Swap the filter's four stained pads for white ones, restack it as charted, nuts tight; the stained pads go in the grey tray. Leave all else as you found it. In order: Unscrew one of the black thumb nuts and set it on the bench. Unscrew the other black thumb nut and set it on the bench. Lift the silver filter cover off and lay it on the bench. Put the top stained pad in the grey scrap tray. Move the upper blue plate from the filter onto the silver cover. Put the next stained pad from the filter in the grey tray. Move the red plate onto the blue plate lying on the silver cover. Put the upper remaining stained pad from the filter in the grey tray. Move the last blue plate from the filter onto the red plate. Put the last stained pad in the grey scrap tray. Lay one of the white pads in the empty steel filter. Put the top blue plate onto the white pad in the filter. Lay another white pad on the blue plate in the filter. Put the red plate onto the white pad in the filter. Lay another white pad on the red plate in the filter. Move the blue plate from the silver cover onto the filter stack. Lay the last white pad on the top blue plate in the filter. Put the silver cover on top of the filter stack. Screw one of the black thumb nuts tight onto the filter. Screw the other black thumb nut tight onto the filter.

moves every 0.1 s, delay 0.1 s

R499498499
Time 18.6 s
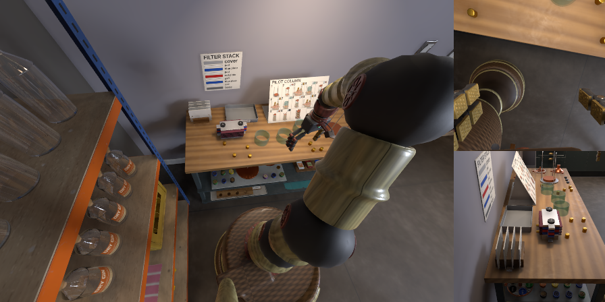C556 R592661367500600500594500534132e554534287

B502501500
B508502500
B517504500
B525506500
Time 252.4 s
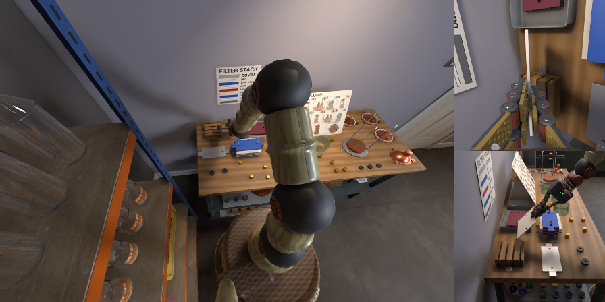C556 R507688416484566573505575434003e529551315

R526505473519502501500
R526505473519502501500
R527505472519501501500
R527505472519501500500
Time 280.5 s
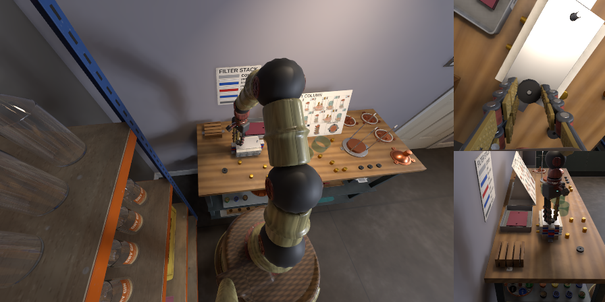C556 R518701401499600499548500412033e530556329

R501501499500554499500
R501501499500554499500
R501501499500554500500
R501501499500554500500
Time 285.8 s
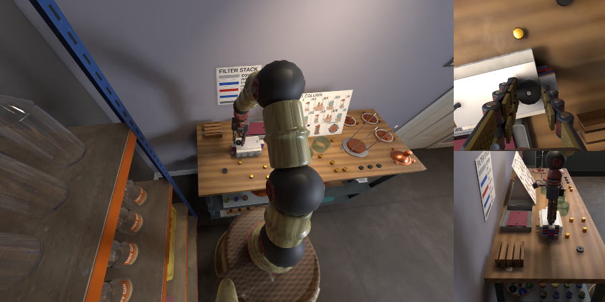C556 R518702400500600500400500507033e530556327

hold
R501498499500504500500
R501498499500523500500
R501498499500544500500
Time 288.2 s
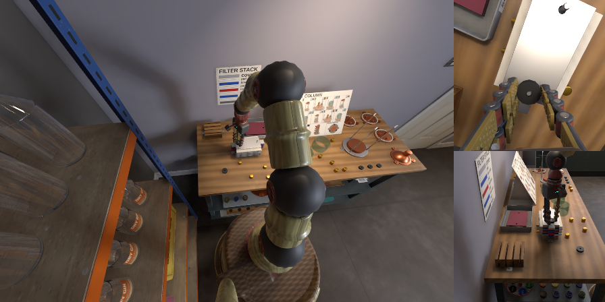C556 R518702400499600500533500406033e530557327

R500498500499555499500
R501498500499555499500
R501498500500556499500
R501498500500556500500
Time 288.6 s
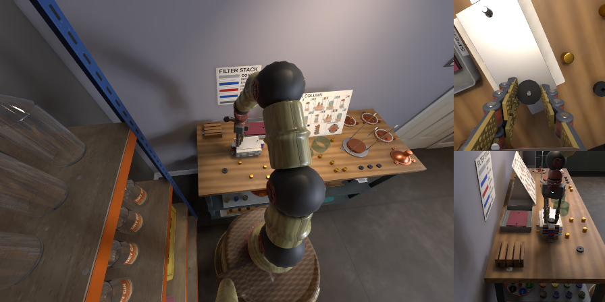C556 R519702400500600500452500412033e530557327

R501498499500555500500
R501498499500551499510
R501498499500532500500
R501498499500512500500
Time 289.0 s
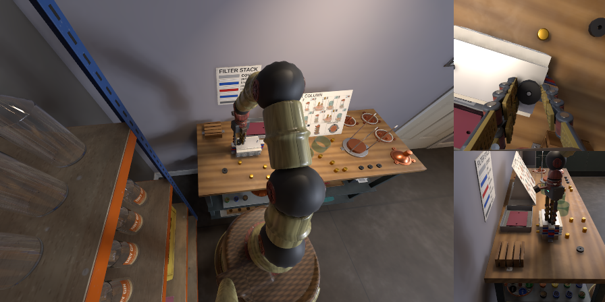C556 R518702400500600500407500463033e530557327

Re497498512
hold
hold
hold
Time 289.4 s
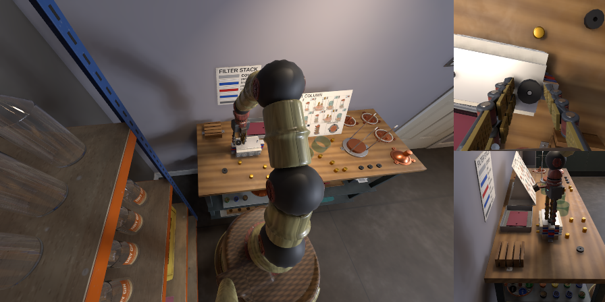C556 R518702400500600500407500464043e530556327

hold
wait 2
R500498499500477500500
R500498499500453500500
R501499499500445500500
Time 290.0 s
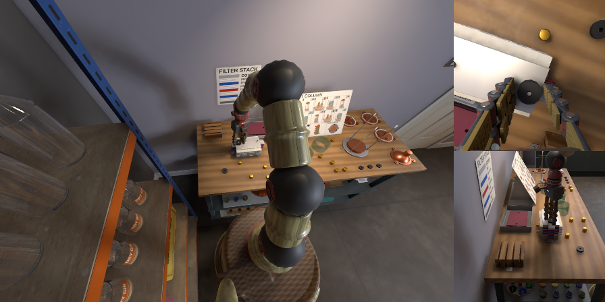C556 R518702400500600500424500435043e530556327

R501499499500445501500
R500498499500445501500
R500498499500445500500
R501499499500444500500
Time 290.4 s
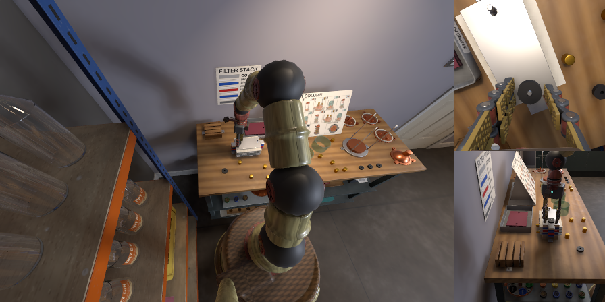C556 R518702400500600500497500400043e530556327

R501499499500444500500
R500498499500445501500
R500498499500445501500
R501499499500445500500
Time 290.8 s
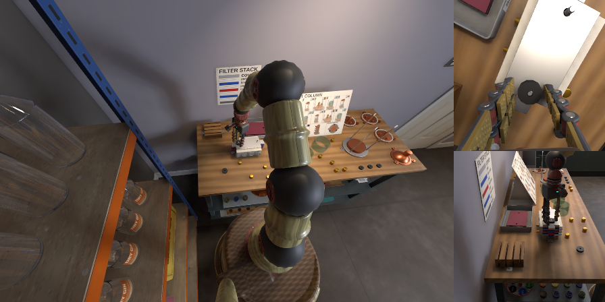C556 R518702400500600500572500431043e530556327

R501499499500445500500
R500498499500445500500
R500498499500445501500
R500498499500444501500
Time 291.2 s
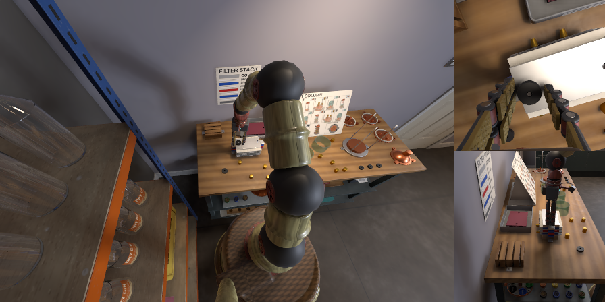C556 R518702400500600500600500506043e530556327

R501499499500444500500
R501498499500445500500
R500498499500445501500
R500498499501445501500
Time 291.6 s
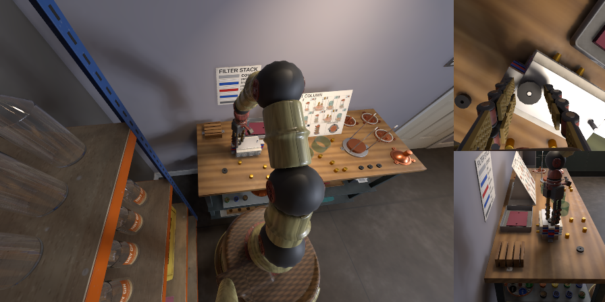C556 R518702400500600499562501578043e530557327

R501499499501445500500
R501498499500445500500
R500498500500445500500
R500498500500444501500
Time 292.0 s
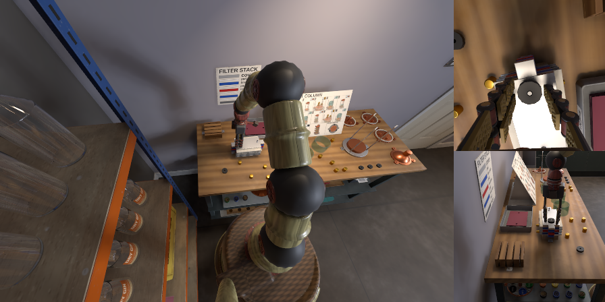C556 R519702400500600500484500599043e530557327

R500499499500444501500
R500498499500445500500
R500498499501445500500
R500498499501445501500
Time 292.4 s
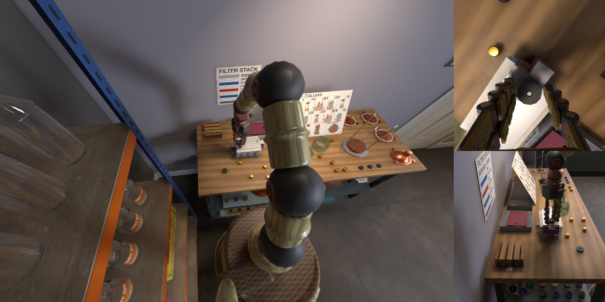C556 R518702400500600500416500554043e530557327

R501499498500449501500
R501498499500468500500
R500498499500488500500
R500498499
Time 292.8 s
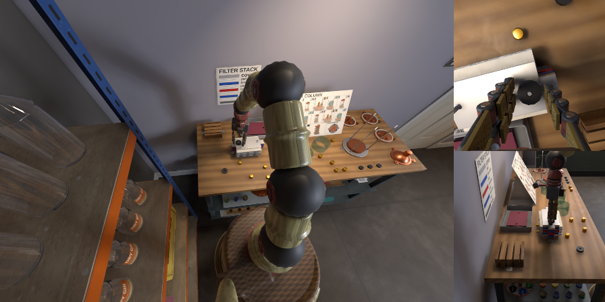C556 R518702400500600500400500507043e530557327

R500499499500500500479
hold
hold
R501498499
hold
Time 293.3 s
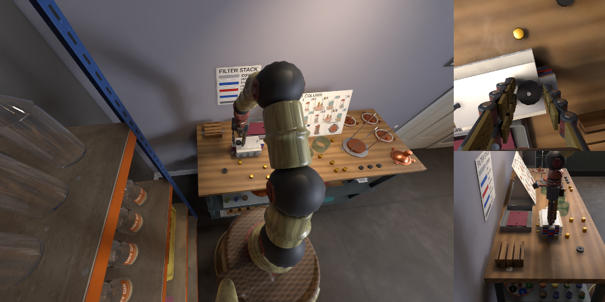C556 R518702400500600500400500507034e530557327

hold
hold
hold
R500498499500504500500
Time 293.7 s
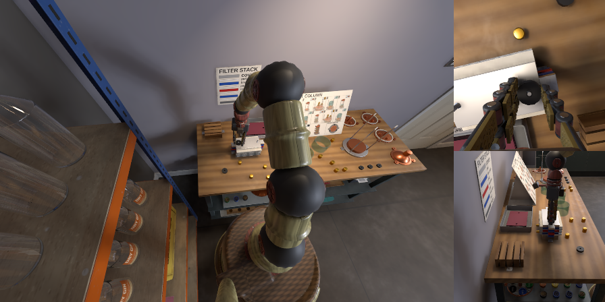C556 R519702400500600500400500507032e530557327

R500498499500524500500
R500498499500544500500
R500498499500553500500
R500498499500555499500
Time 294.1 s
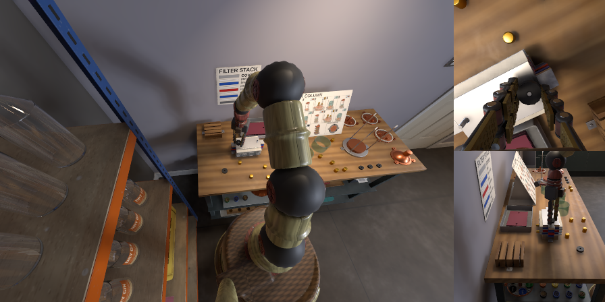C556 R518702400500600500413500549032e530557327

R500498499500555499500
R500498499500555499500
R500498499500556499500
R500498499500556499500
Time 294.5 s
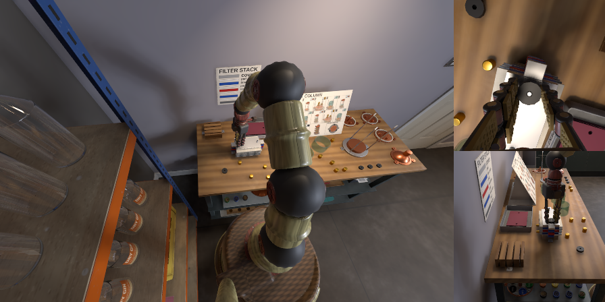C556 R518702400499600500478500598032e530557327

R500498499499555499500
R500498499499555499500
R500498499499555499500
R500498499499555500500
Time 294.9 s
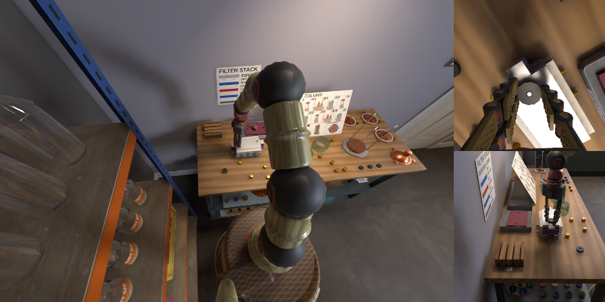C556 R518702400500600501557500582032e530557327

R500498499499556500500
R500498499499556500500
R500498499499555500500
R500498499499555500500
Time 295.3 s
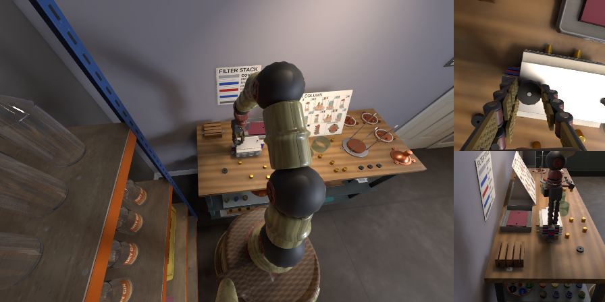C556 R518702400500600500599500512032e530557327

R500498499500556500500
R500498499500556500500
R500498499500555500500
R500498499500555500500
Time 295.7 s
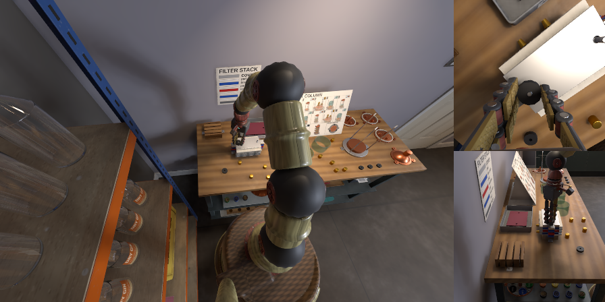C556 R518702400500600500576500435032e530557327

R500498499500555500500
R500498499500555500500
R500498499500555499500
R500498499499556499500
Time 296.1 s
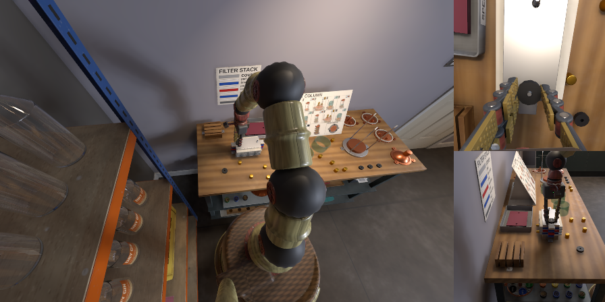C556 R518702400500600500503500400032e530557327

R500498499499556500500
R500498499499555500500
R500498499499555500500
R500498499499552500511
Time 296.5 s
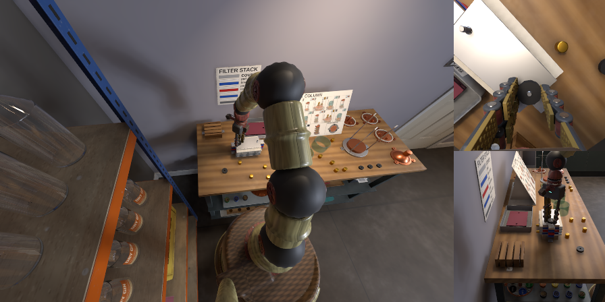C556 R518702400500600501428500430032e530557327

R500498499499532500500
R500498499499511500500
R500498499499502500500
hold
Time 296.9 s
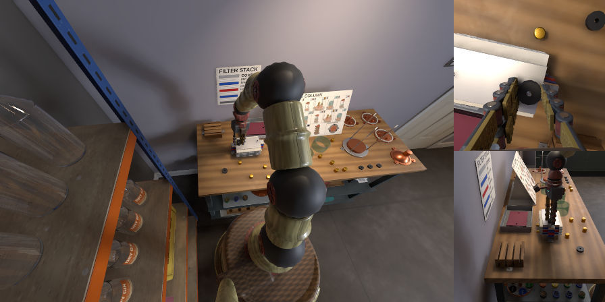C556 R518702400500600500407500463037e530557327

hold
hold
hold
R501498499500477500500
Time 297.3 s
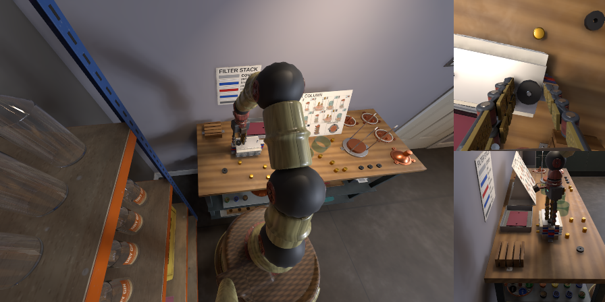C556 R518702400500600500407500464043e530557327

R501498499500454500500
R500499499500445501500
R500499499500444501500
R501498499500444500500
